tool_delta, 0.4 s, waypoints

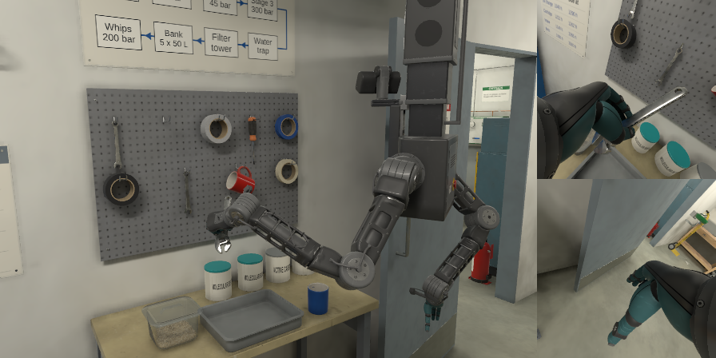R 649 849 1502, -5 100 -2, 46 4 89, 96, tips 15 -12 123, 21 106 124, 4 106 125, -13 107 122. L -154 373 1282, 11 61 79, 99 -1 -13, 17, tips 15 -30 124, 23 -61 125, 6 -64 125, -10 -43 56. Base. Camera 1601, 0 16 99, 100 1 0

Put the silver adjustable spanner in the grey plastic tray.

R500500500500500500500 L374560582469504525485t503475491i498513495m500512495r500500500 B500500500
